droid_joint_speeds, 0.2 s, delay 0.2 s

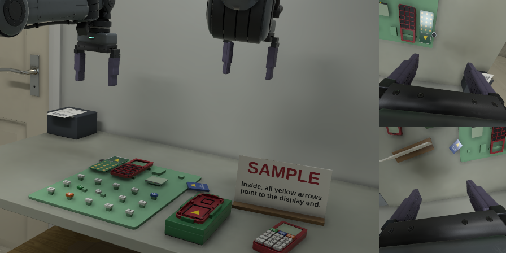R joints 31 -8 -9 76 -7 -107 18, 581 -116 293, 0 0 -100, 0 100 0, 94. L joints 21 2 3 81 3 -102 -6, 546 287 227, 0 0 -100, 0 100 0, 94. Torso joints 786. Base. Camera -433 -407 406, 89 38 -24, 41 -91 8

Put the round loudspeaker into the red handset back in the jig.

[-0.02, -0.01, -0.01, 0.01, 0.00, 0.00, 0.01, 0.00, -0.02, 0.01, 0.01, 0.02, 0.00, -0.01, -0.01, 0.00, 0.000, 0.147, -0.150, 0.00]
